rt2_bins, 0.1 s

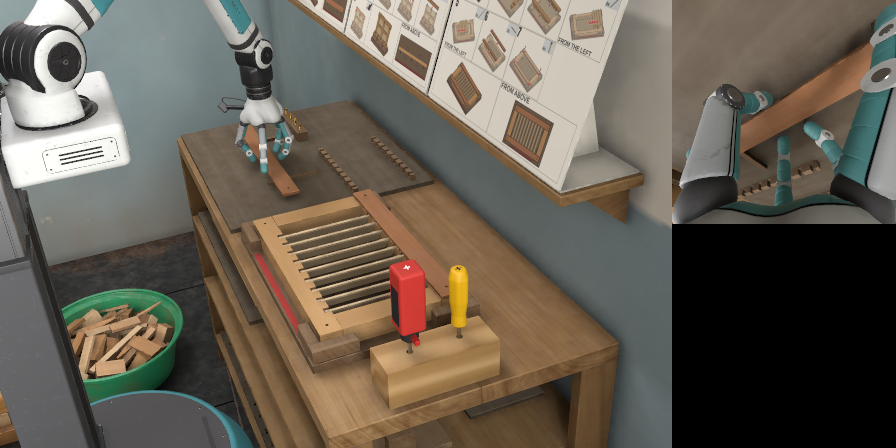R 503 320 40, 0 0 -100, 100 1 0, 55, tips 0 -35 147, 112 -36 129, 21 28 146, -21 29 146, -113 -37 129. Base. Camera 105 -1463 882, 26 83 -50, 94 -34 -8

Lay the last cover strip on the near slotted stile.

0 128 128 126 128 128 128 167 128 128 128 128 128 128 128 128 128 128 128 128 128 128 128 128 128 128
